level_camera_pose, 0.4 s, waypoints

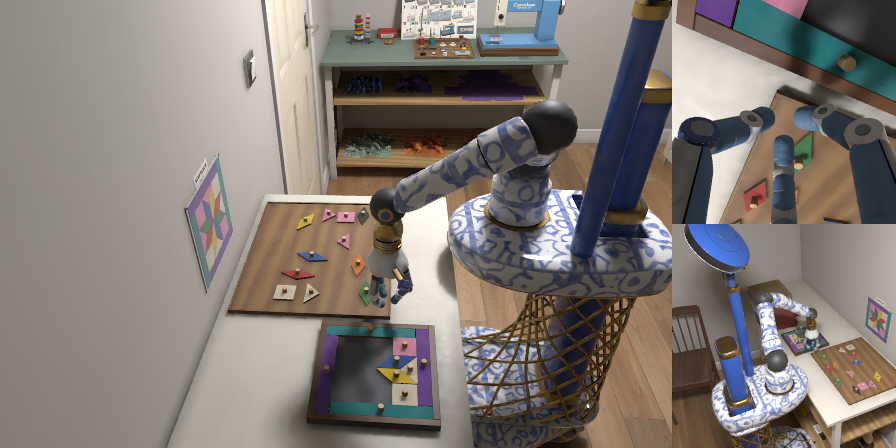R 75 850 880, -1 100 0, -98 0 22, 18, tips 0 -17 146, 15 9 147, -15 8 147. Base. Camera 1717, -3 59 81, 100 5 0
R519713470499600500402500522018t500500500i500500500m500500500 B500500500

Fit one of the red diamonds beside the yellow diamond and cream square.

R517714512499600500405499531018t500501500
